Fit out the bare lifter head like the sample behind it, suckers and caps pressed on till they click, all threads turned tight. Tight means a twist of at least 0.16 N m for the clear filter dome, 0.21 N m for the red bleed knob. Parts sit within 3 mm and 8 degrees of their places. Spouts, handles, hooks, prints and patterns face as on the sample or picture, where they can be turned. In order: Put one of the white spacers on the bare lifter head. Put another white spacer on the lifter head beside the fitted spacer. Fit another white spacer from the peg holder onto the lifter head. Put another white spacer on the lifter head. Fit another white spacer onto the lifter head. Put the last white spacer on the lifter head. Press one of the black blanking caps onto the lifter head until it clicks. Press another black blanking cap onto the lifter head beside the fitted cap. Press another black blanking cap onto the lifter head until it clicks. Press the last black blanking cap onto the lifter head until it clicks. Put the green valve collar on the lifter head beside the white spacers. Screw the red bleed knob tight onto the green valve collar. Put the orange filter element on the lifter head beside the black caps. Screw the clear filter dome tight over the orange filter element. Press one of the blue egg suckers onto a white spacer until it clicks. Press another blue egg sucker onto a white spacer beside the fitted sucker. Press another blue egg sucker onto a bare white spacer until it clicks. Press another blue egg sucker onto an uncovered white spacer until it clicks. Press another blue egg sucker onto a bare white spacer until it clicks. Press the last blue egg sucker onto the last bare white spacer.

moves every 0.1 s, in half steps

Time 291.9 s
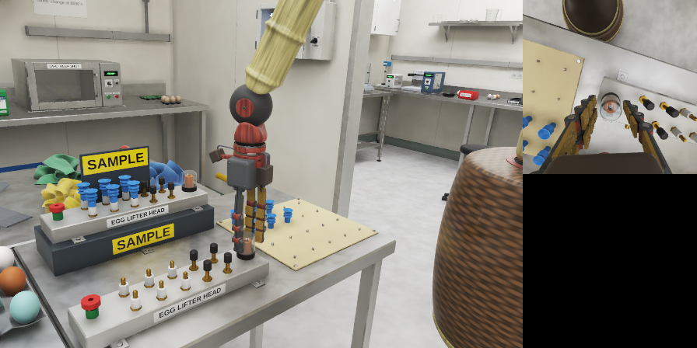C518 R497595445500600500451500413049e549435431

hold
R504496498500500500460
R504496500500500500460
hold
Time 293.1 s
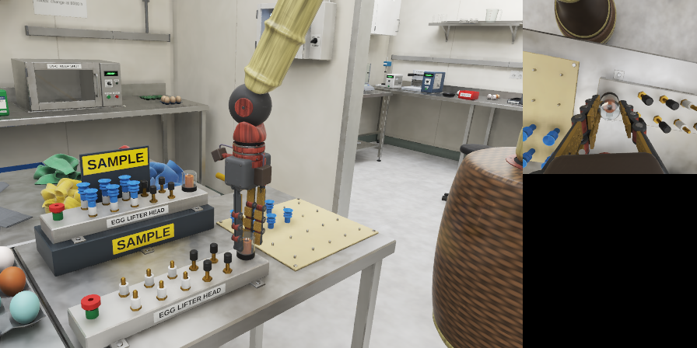C518 R497595445500600500433500426035e549435431

R506496502502612500500
R506498502502614498500
R504498502502616498500
R504496502502616498500
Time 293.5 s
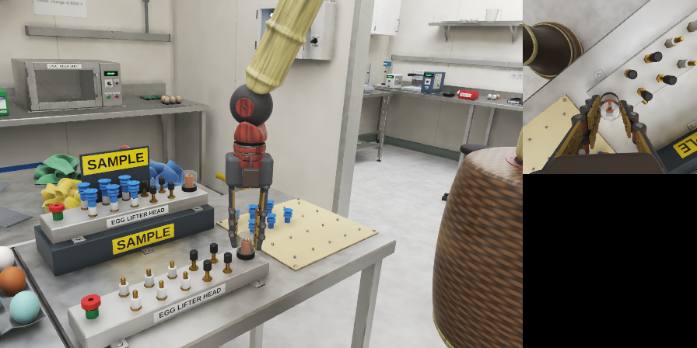C518 R497595445499600499400499499035e549435431

R504496502502614498500
R504496500502614498500
R504498500502616498500
R504498500500616498500
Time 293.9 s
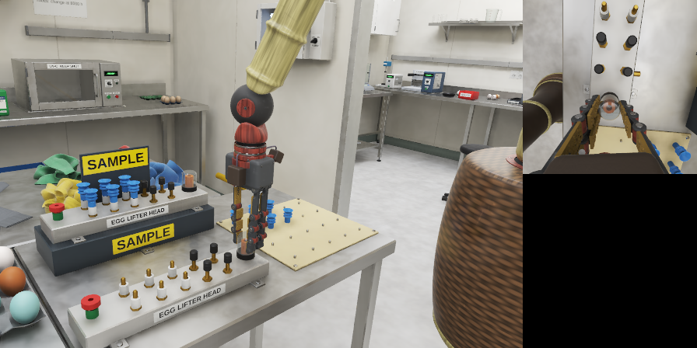C518 R497595445499600500432499573035e550435431

R504498502500614498500
R504498502500614498500
R502496502500614498500
R502496502500614498500
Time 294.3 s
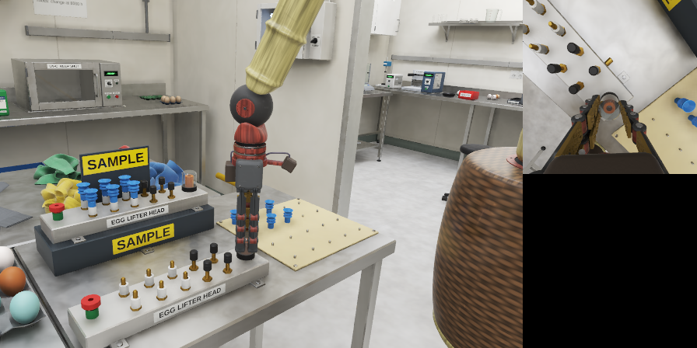C518 R497595445500600500508500600035e549435431

R502498502500614500500
R502498502500614500500
R502498502502614500500
R502498502502614500500
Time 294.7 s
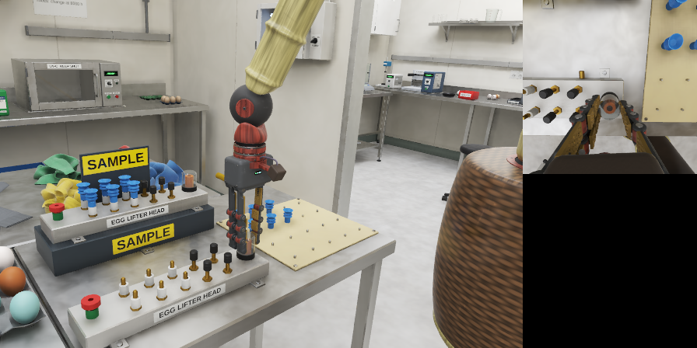C518 R497595445500600500572500569035e549436431

R502498502502614500500
R502498502502614498500
R502498502502614498500
R502498504502614498500
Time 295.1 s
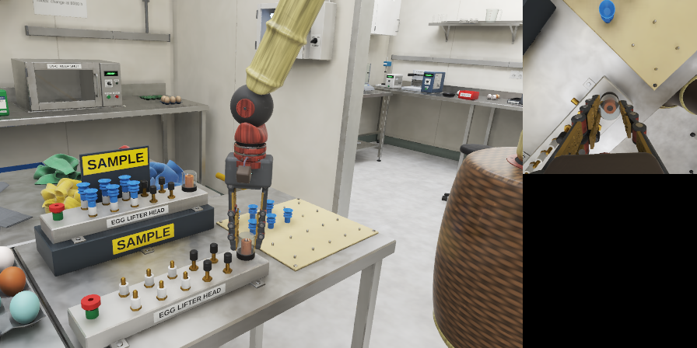C518 R497595445499600500599501483035e549436431

R502498504502614498500
R502498504502614498500
R504498504502614498500
R504498504500614498500
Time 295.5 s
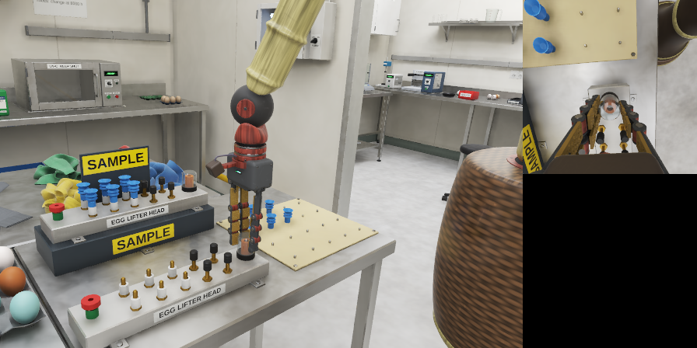C518 R497595445499600500554501416035e549436431

R504498504500614498500
R504498504500608498500
R504496504500568498500
R504496504500526498500
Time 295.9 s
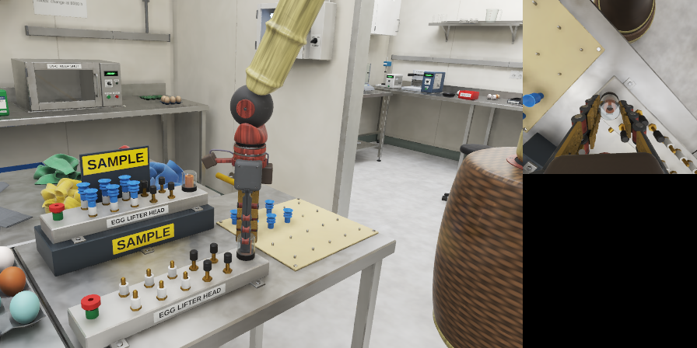C518 R497595445499600500496500400035e549436431

hold
hold
R504496504500500498514
hold
hold
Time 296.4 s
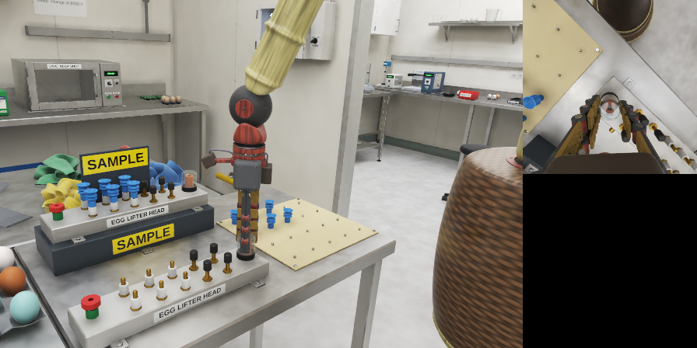C518 R497595445500600500495500400035e549436431

hold
hold
hold
hold
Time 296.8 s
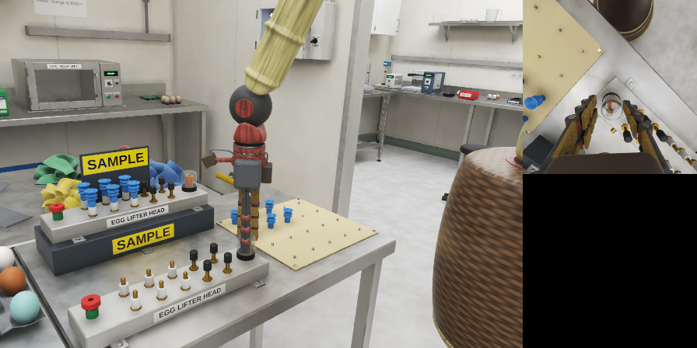C518 R497595446500600500495500400048e549436431

hold
R504498496500492500500
R504498498500454500500
R504496500500414502500
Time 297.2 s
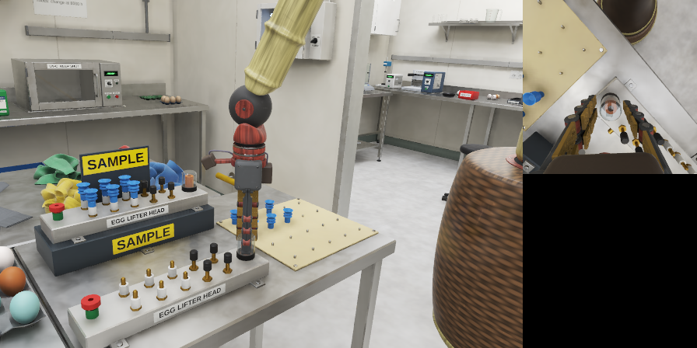C518 R497595445500600500509500400049e549436431

R502496500498394502500
R504496500498390500500
R502496500500388500500
R502496500500388500500
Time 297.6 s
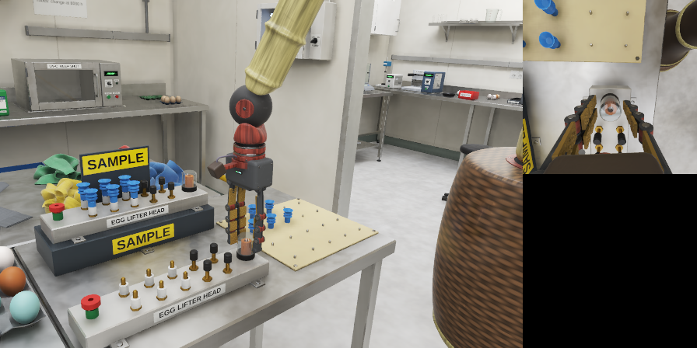C518 R497595445500600500577500436049e549436431

R502496498500388500500
R504496500498390500500
R504496500498390500500
R504496500498388502500
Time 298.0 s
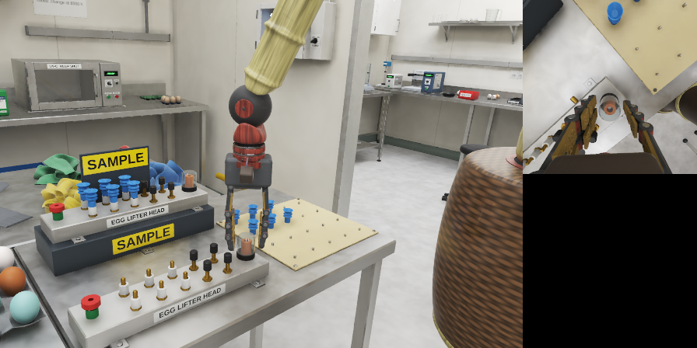C518 R497595445500600500599500512049e549436431

R502496500500388502500
R502496500500390500500
R502498498500390500500
R502498498498388500500
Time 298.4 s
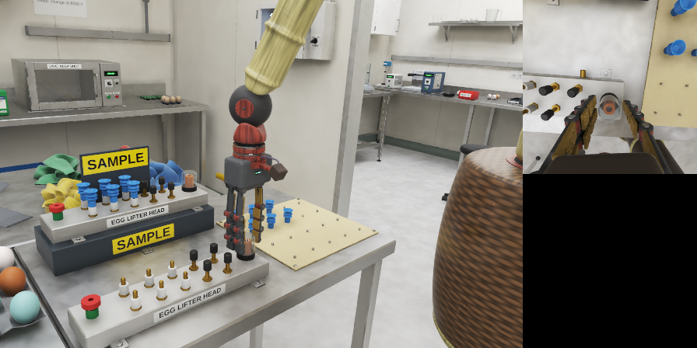C518 R497595445500600500559500581049e549436431

R504496500498388500500
R504496502500390502500
R504496500500390502500
R504496498500388500500
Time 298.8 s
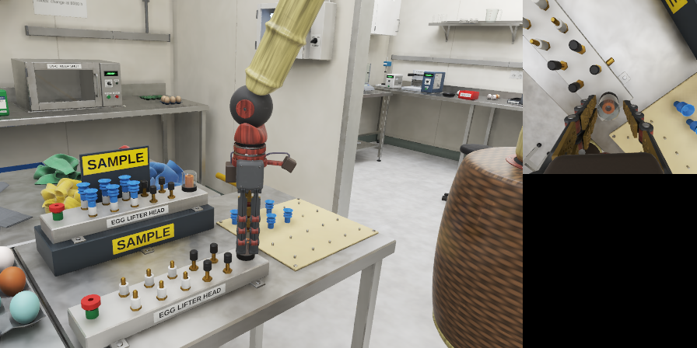C518 R497595445500600500492500600049e549436431

R502496498500388500500
R502498500500388500500
R502496500498390500500
R502496500498398500500
